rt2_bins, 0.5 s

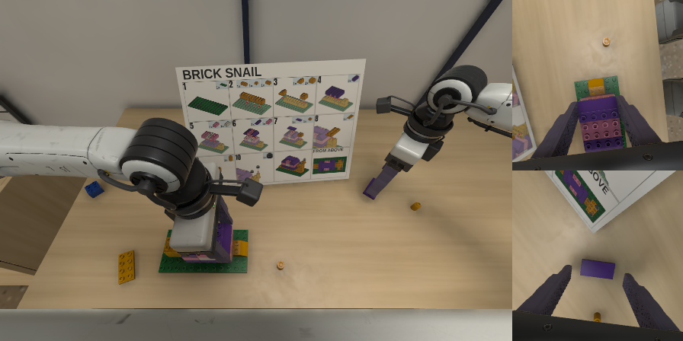R 454 -319 50, 0 0 -100, 75 -66 0, 85. L 289 63 88, 0 -13 -99, -100 0 0, 62. Base. Head 0 54. Camera 143 0 522, 58 0 -81, 0 -100 0

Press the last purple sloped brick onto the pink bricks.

0 128 128 128 128 128 128 85 128 127 115 128 128 128 150 128 128 128 128 128
